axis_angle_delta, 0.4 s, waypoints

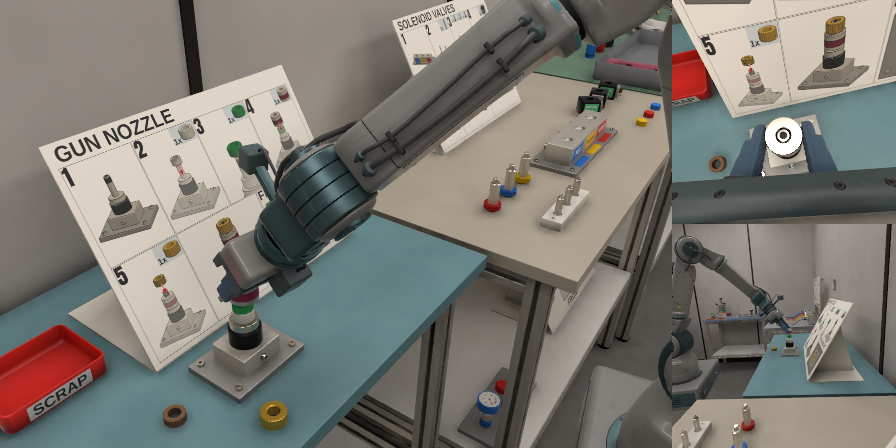R 564 105 124, 61 -20 -77, -32 -95 -1, 35. Camera 206 574 547, 39 -77 -51, -89 -45 0

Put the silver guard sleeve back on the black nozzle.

position: 0.2 -0.1 -0.8; rotation: 0.00 0.03 -1.00 2.7; gripper: 0.0
